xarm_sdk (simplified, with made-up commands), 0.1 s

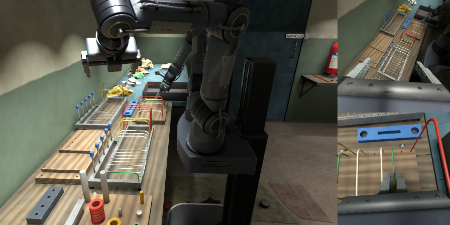R 319 -485 942, 53 -1 -85, 0 -100 1, 13. L 363 348 1308, 28 -71 -64, -93 -37 0, 110. Base. Camera 180 951 1445, 4 -92 -39, -100 -4 0
right.set_servo_cartesian([319.3, -485.3, 941.8, 179.2, -32.0, 0.6])
right.set_gripper_position(97)
left.set_servo_cartesian([363.3, 347.9, 1308.4, 179.8, -50.0, -68.2])
left.set_gripper_position(850)
base.move(0.0, 0.0, 0.0)

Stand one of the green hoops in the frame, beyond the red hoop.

right.set_servo_cartesian([320.0, -485.2, 936.4, 179.2, -32.0, 0.6])
left.set_servo_cartesian([363.3, 348.5, 1308.2, 179.7, -50.1, -68.1])
base.move(0.1, 0.0, 0.0)
